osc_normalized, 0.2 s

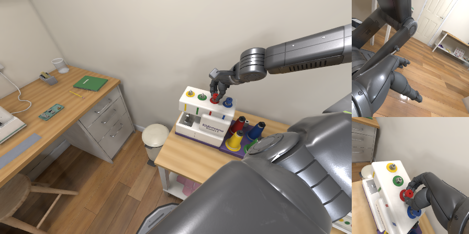R 315 -465 1025, 0 0 -100, 91 -41 0, 18, tips 15 31 123, 23 64 125, 6 63 124, -10 40 62, -21 40 56. L -83 334 539, -77 44 -47, 51 86 -3, 96, tips 15 12 123, 21 -106 124, 4 -106 125, -13 -107 122, -28 -104 102. Base. Head -37 49. Camera 58 -49 1419, 51 -40 -76, -61 -80 1

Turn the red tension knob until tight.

[0.004, 0.000, -0.002, -0.006, 0.009, -0.579, 0.93, 0.000, 0.000, 0.000, 0.000, 0.000, 0.000, 0.000, 0.000, 0.000, 0.001, -0.001, -0.010, -0.004, 0.000, -0.010, 0.000, 0.000, 0.000, 0.000, 0.000, 0.000, -1.00, 0.000, 0.000, 0.000, 0.000, 0.000, 0.000, 0.000, 0.000, 0.000, 0.000, 0.000, 0.000, 0.000, 0.000, 0.000, 0.000, 0.000, 0.000, 0.000, 0.000]
